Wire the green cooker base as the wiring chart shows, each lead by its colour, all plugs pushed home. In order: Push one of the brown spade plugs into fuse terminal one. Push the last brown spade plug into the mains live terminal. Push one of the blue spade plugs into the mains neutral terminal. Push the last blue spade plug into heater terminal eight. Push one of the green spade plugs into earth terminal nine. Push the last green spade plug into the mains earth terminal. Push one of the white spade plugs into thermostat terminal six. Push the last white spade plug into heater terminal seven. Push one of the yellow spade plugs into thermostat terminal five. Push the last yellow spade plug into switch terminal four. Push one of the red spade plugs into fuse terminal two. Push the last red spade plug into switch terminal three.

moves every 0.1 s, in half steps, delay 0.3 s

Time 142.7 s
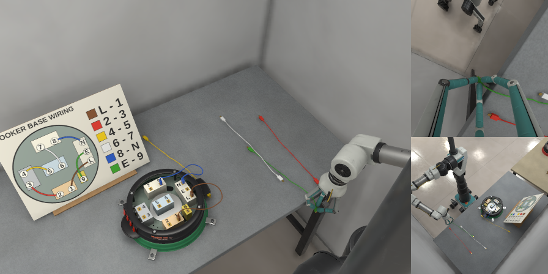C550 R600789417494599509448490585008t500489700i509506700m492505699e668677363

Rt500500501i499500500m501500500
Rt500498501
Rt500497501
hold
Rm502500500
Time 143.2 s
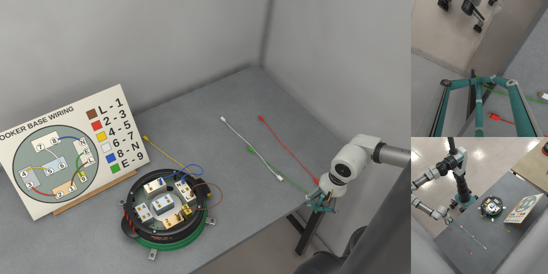C550 R600789417494599509448490585003t500493699i508504699m492503699e668677363

Ri498500500
R499492498
R500484496m502500499
R500466496
R501448493
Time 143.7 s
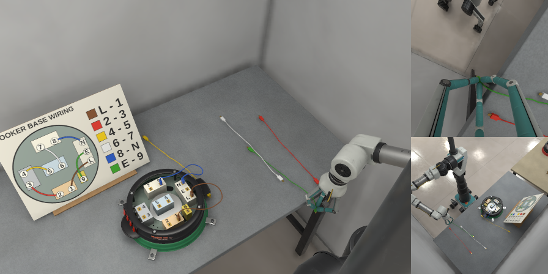C550 R600789417494599509448490585005t500492700i508505700m492504700e668677363

R501432493i497499499m502500499e515502466
R501422493e518504462
R497416499e510506474
R491412508
R483412519m503500499
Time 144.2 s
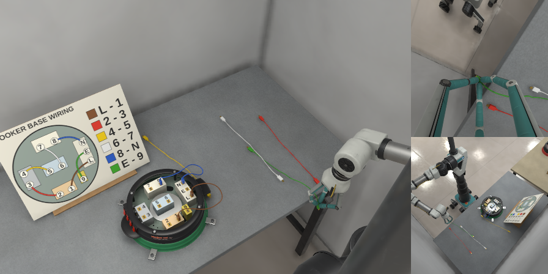C550 R601781417494599509448489585004t500492700i508504700m492504700e670677359

R474410531
R469408538
R464406543
R465408545i497499499
R463408544500502500500
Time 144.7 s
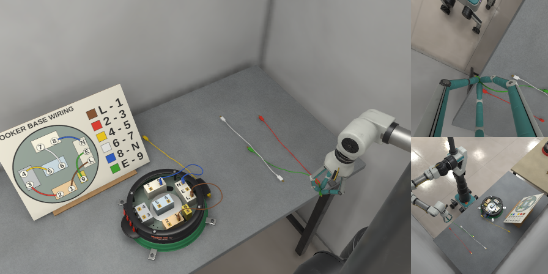C550 R598763420494599509448489585004t500492700i508504700m492504699e671677357

R461412545502506499500i497499498
R459416546502508499500
R457420547502510499500
R457422547503512501500i497500499m503499499
R456424545504514500500
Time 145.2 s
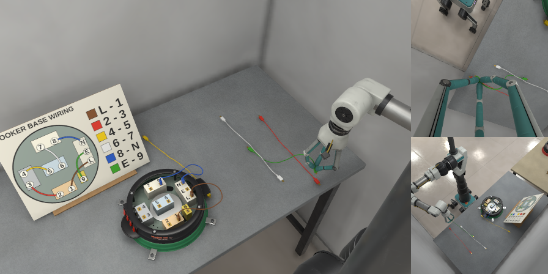C550 R591745430495599509449489585004t500492700i507504699m492504699e666676368

R455424543504514500500
R455426539504516500500m504500500
R455430534504518500500
R455434530504520500500i496500500m504499499
R456438524506520499500
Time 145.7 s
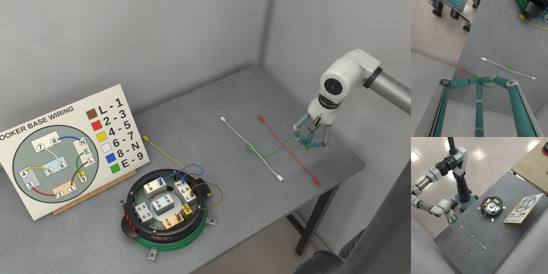C550 R582729440495599511457488589004t500492700i507504699m492504699e658673380

R461448520506518499500e465478531
R470460512504516500500e473478522
R481472506
hold
Rm504500498
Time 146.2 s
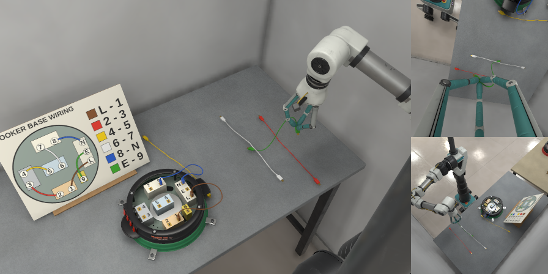C550 R573717447498599515469485594004t500492700i507504700m493504700e649670390

R499496498
hold
hold
hold
Ri496499498
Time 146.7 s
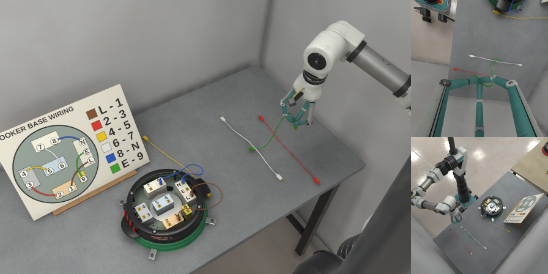C550 R572715448498599516472484595004t500492700i507504700m493504699e646667392

R501494497
R502488499499500498500
R505478502496500497500
R507468505494500497500
R510460506492500498500
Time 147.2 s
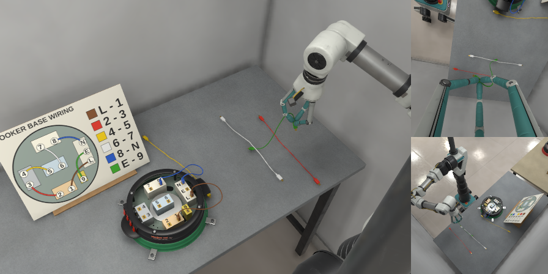C550 R572714448498599516472484595004t500492700i507504699m493504699e646667392

R511456508489500497500
R513454507489500497500
R514452508489500497500
R511456508491500496500m504500500
R509466504
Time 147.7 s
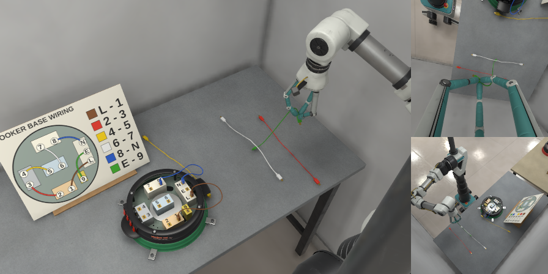C550 R574708449500599510472490596004t500492700i507504699m493504699e644666394

R504478500496500497500
Ri496499499m504499499
R501492497
Rm504499498
hold
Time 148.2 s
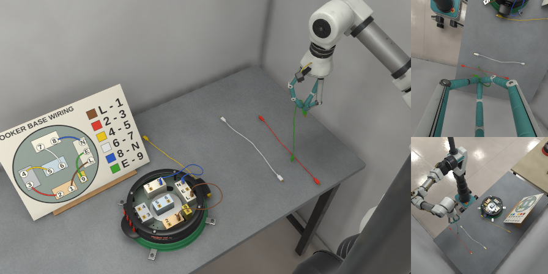C550 R576701451501600505472496596004t500492700i507504699m493504700e640663397

hold
hold
hold
hold
hold
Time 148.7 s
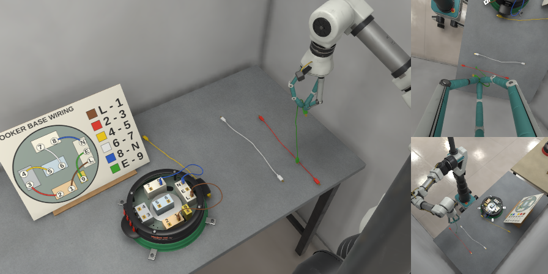C550 R577701451501600504472496596003t500492700i507504699m493504699e640663397

hold
hold
hold
hold
Rm503500499
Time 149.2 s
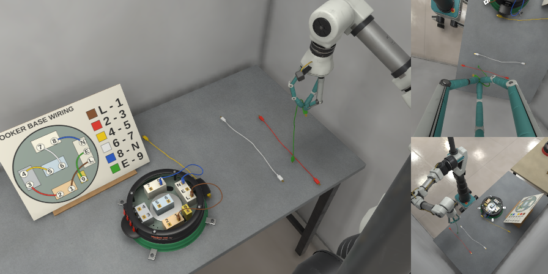C550 R577701451502600505472496596003t500492700i507504699m493504699e640663397

hold
hold
hold
hold
hold
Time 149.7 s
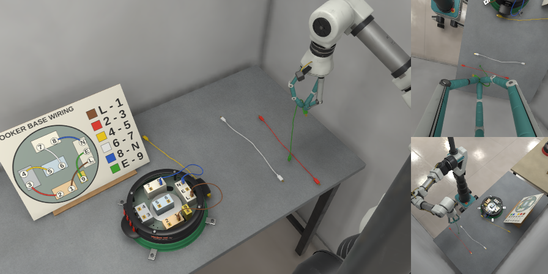C550 R577701451502600505472496596004t500492700i507504699m493504700e640663397

hold
hold
hold
hold
Ri497499499
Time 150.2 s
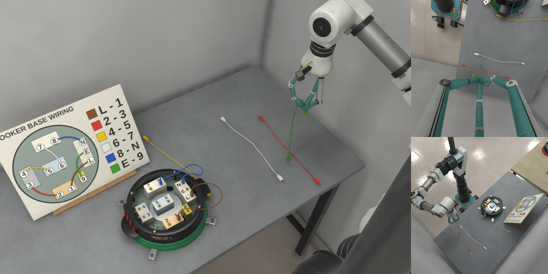C550 R577701451501600505472496596004t500492700i507504699m493504700e640663397

hold
hold
hold
hold
hold
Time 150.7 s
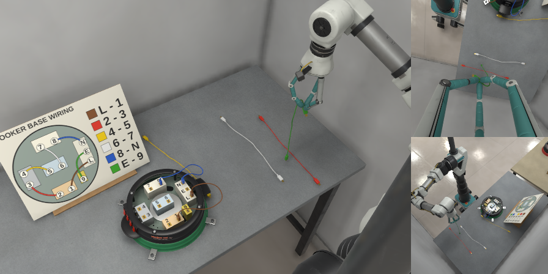C550 R577701451501600505472496596004t500492700i507504699m493504700e640663397

hold
hold
hold
hold
hold
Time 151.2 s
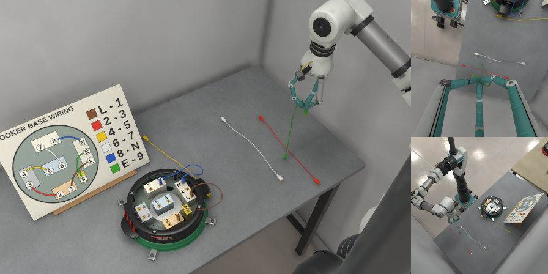C550 R577701451501600505472496596004t500492700i507504699m493504700e640663397

Ri497500500
hold
R496496497i497500499
R489496497501500502500
R477494499504498503500
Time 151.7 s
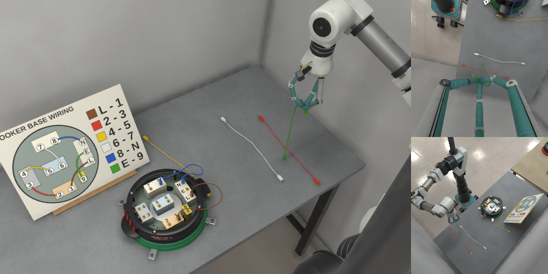C550 R577701451502600505472496596004t500492700i507504700m493504699e640663397

R459492500509494504500i501500500m499500500
R443490500513492507500
R431488500516490507500
R428488502516490507500
R426488503516490507500
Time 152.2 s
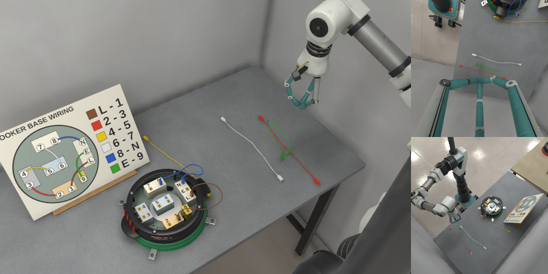C550 R572700451500600507471493595002t500492700i506504699m494504699e639662398

R422492505514490508500
R418496509511490508500e467486519
R417500512507490505500e462488521
R421502514506490503500
R421506514505490502500
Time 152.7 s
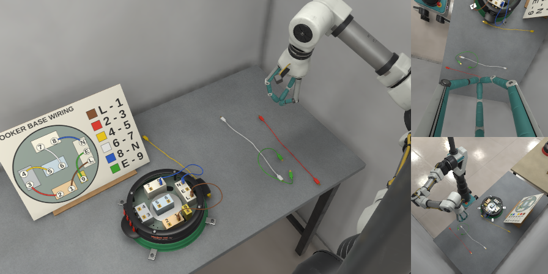C550 R557699453494598517465482592003t500492700i506504699m494504699e634661401

R422508516504490503500
R423510513504490503500
R433518508501490502500
R445528496497490499500
R469544481494492497500
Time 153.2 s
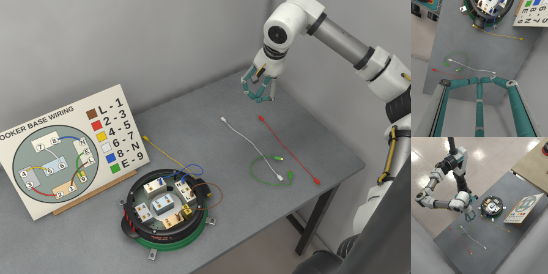C550 R540700457491598520459478588003t500492700i506504699m494504699e624658406

R487556468490494494500
R506566453487494493500
R517568445486494492500
R524568436486496492500
R530566431487496493500
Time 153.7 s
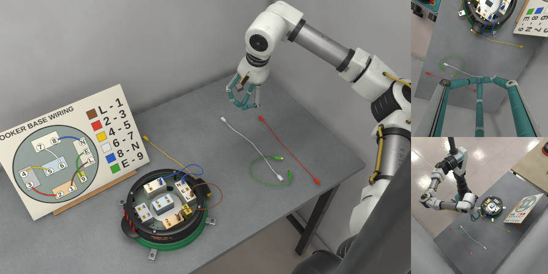C550 R532708455492598516453482586003t500492700i506504699m494504699e617660410

R534566426487496493500
R537568422488496495500e545524482
R537570419489496492500
R537572419489498492500
R536570420490498494500
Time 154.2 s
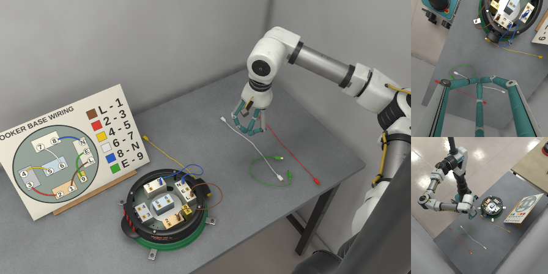C550 R538723442496600507449492586003t500492700i506504699m494504699e622666408

R536570425491498496500
R538572424493498495500
R538576424493498495500
R539580423494498497500
R538580421494498497500
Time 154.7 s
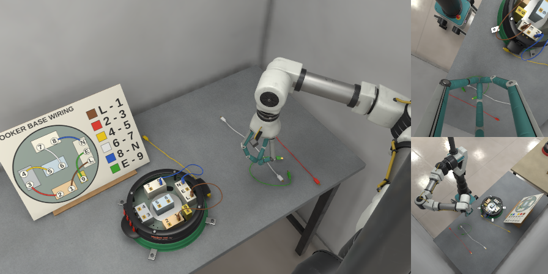C550 R546738425500600500448500585003t500492700i506504699m494504699e630671404

R539578423
R536576425496498497500
R534572433
R529568438501500502500
R527560446
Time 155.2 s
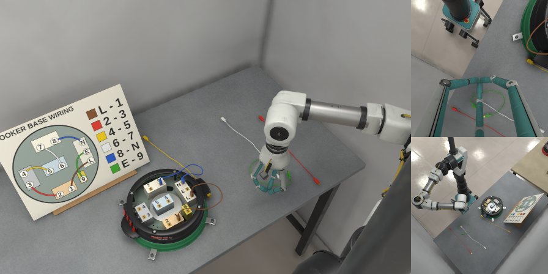C550 R554755410503600496447505584003t500492700i506504699m494504699e638676399

R525556450505500504500
R524556452505500504500
R521556456507500505500
R517556465507500505500
R513554474508500507500
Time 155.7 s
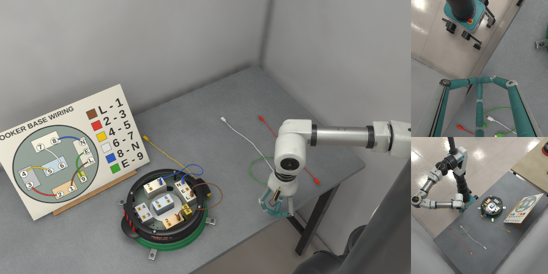C550 R560769398502600497446503584003t500492700i506504699m494504699e645680394

R506550485508500507500
R504546491510500506500
R502546495510500506500
R502544495510500506500
R500536496
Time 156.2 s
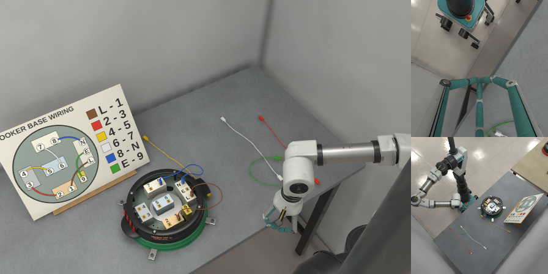C550 R563781393498600503446496584003t500492700i506504699m494504699e649682390

R500524496505500504500
hold
R499504498503500501500
hold
hold
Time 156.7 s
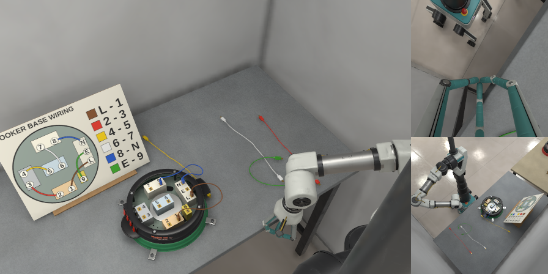C550 R563789393495600508447490584003t500492700i506504699m494504699e649684389

hold
R501496497i501500501m499500501
R503486496t500494500i506503501m494503501
R503472498t500488500i511506500m489506500
R509448500t500489500
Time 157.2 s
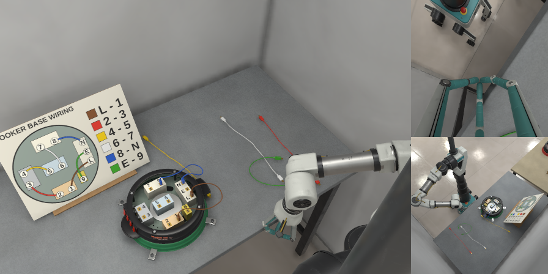C550 R563789393494599509447489584003t500492700i506504699m494504699e649684389

R514428504
R519418514
R523420528497498499500
R526434559496496497500
R530452586493494495500
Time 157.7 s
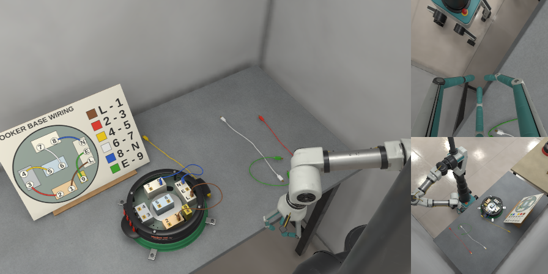C550 R565781394494599509447489584028t500479700i517510699m483510699e652682386

R532470606493492495500
R532478615493492495500
R534484618494492494500
R533486621494492494500
R530494616494494494500
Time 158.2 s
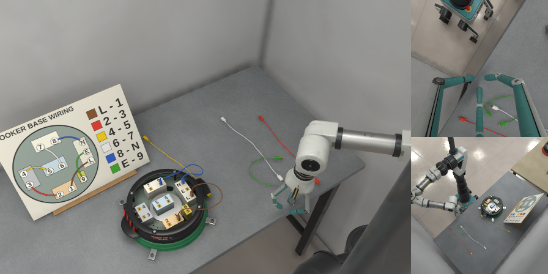C550 R571770409496600505443494582028t500479700i518510700m482510699e657678381

R524502608495496496500e473500533
R518514593
R511520581
R508520560
R505514541
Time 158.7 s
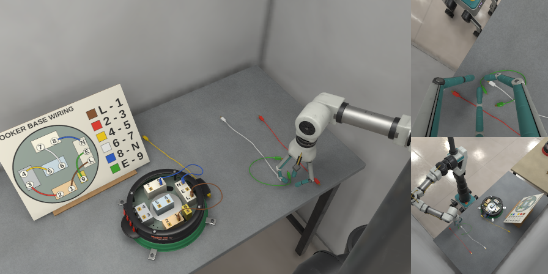C550 R578769433500600499440500580028t500479700i518510700m482510699e653678386

R501508522
hold
hold
hold
hold
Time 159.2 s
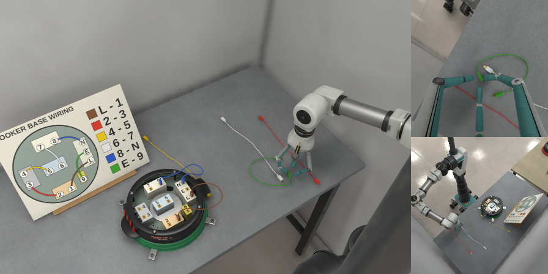C550 R579773444500600499440500580028t500479700i518510700m482510699e648679391

R501510497
R501524497t500501500
R499532498
R499530498
R499522498
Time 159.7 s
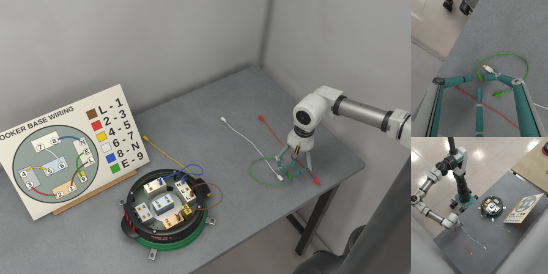C550 R579774444500600500440500580028t500479700i518510700m482510699e648679391

R499514498
R498508497
hold
hold
Rt500505500i496498500m504498500
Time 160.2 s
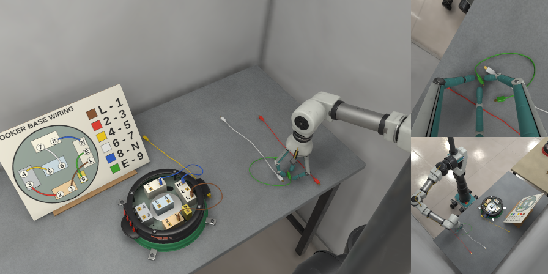C550 R579780444500600500440500580027t500480700i518510699m482510699e647680392

hold
Rt500505500i496497500m504498500
Rt500505500i496497500m504498500
Rt500505500i496498500m504498500
Rt500506500i496498500m504498500
Rt500505500i496498500m504498500
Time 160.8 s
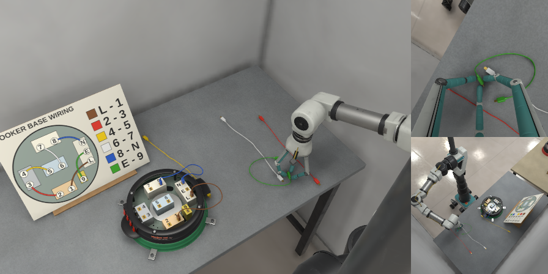C550 R579780444500600500440500580020t500484700i514508699m486508699e647681392

Rt500506500i499500500m504497500
Rt500502499i497499499m502499499
Rt500505498i492496497m507496497
Rt500506497i489494496m508497497
Ri490495497
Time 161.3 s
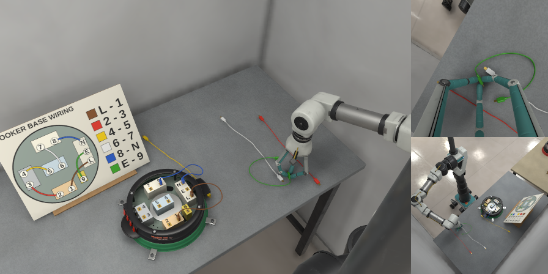C550 R579779444500600500440500580009t500490700i511506700m490506700e647681392

Rm505500499
Rm505501499
R501496497i491494497
R501490497
R501484497
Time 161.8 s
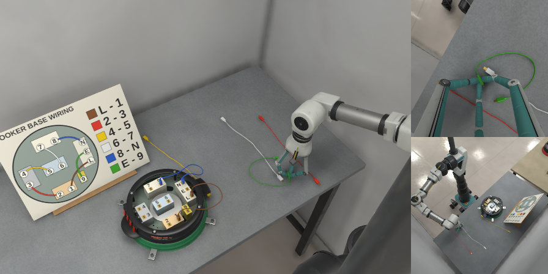C550 R579780444500600500440500580005t500493698i510506699m494503698e647681392

R501478497
R499478498m506501498
R499484498
hold
Rt500505499m505497498
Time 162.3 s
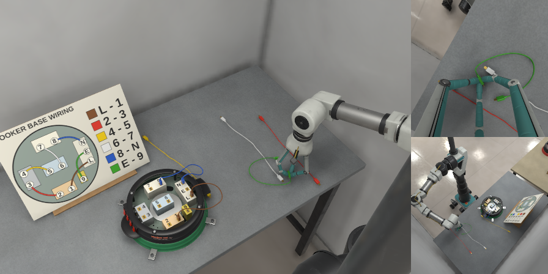C550 R579778444500600500440500580005t500493698i511506700m494503698e647680392

hold
hold
hold
R500496488500506500500
R503494477500514500500
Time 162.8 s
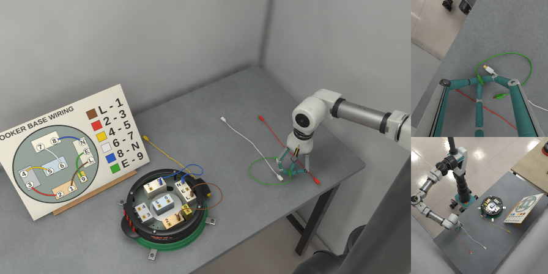C550 R579776444500600500440500580004t500493699i511506700m494503698e647680391

R508492461500528500500
R514490447500540500500
R517488436500552500500
R517488428500556500500
R518492426500558500500
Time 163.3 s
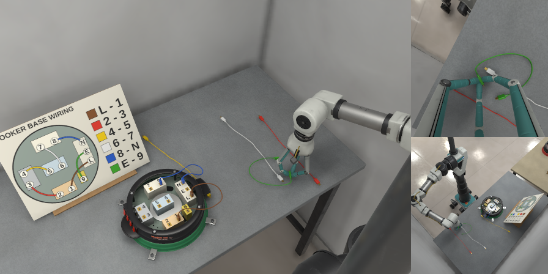C550 R580776441500600500445500584004t500493699i511506700m494503698e649680390

R519496423500558500500
R520502425500558500500
R520506425497556499500
R520510425497554499500
R520512425498554501500
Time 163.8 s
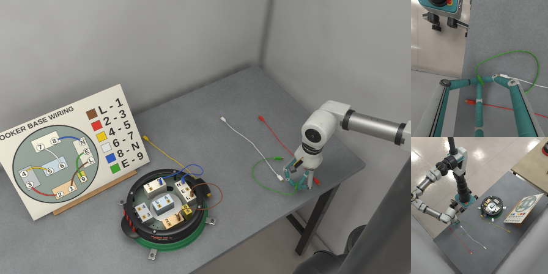C550 R583775428500600500481500598004t500493699i511506700m494503698e656678382

R517514433500550500500
R517516445500544500500
R511514462500532500500
R506512478500520500500
Rt500505498m506499498
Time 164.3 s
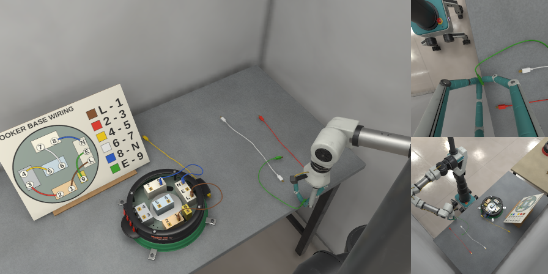C550 R587777414500600500517500599004t500493699i511506700m494503698e662676374

R502502495
hold
hold
hold
hold
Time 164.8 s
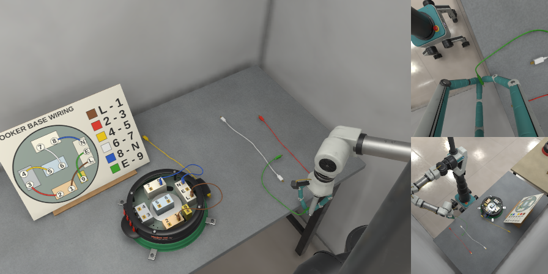C550 R589780408500600500535500594004t500494699i511506700m494503698e664676371

hold
hold
Rt500502499i495496498m503499499
Rt500501500i499500500m501500500
Rt500499500i501500500m499501500
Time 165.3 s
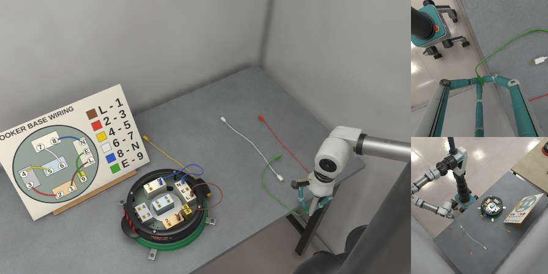C550 R590780408500600500535500594004t500494698i511506700m494503698e664676371

Rt500498500i501501500m498501500
Rt500498500i502501500m498501500
Rt500497500m497502500
Rt500491500i506503499m493505500
Rt500487501i508504500m490507501
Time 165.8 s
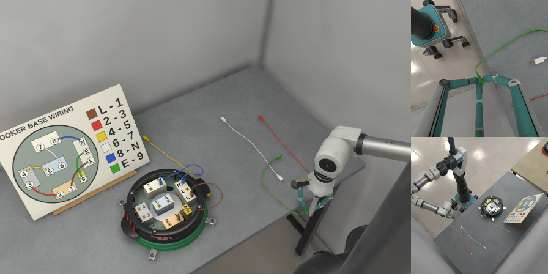C550 R590780408500600500535500594007t500492699i513507700m493503698e664676371

Ri505503500m491506501
hold
Rt500498500
hold
hold
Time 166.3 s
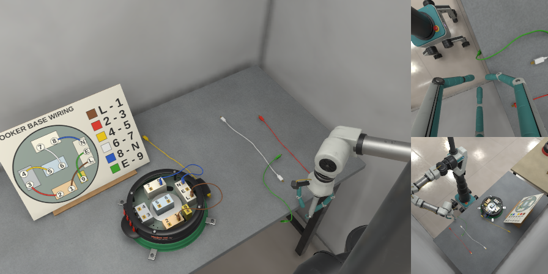C550 R590780408500600500535500594031t500478700i520511700m482511699e664676371

hold
R498494497
R498486497
R498474497
R498462497502498499500
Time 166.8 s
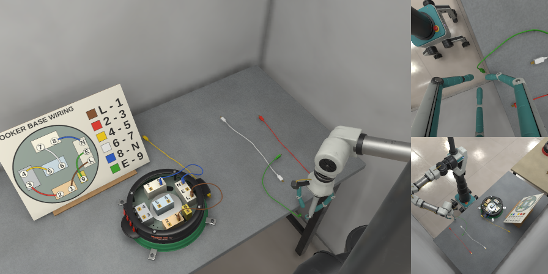C550 R590780408500600500535500594033t500477700i520512700m481511699e664676371

R498458492504488500500e513500479
R495462487507472501500e516498475
R492472482513456502500e517500472
R487484477517440502500e518496467
R487494473520428503500e518498462
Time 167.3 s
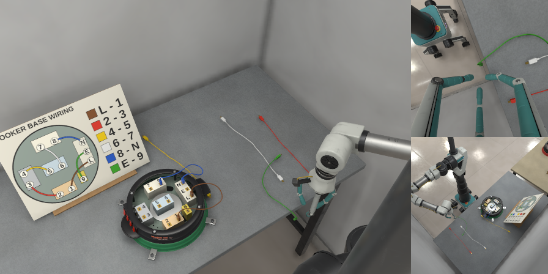C550 R589774408500600501531499595033t500477700i520512700m481511699e665675370

R486498471522422502500
R486500471522422502500
R487500473522426502500
R489500476517436502500
R492500482514452501500
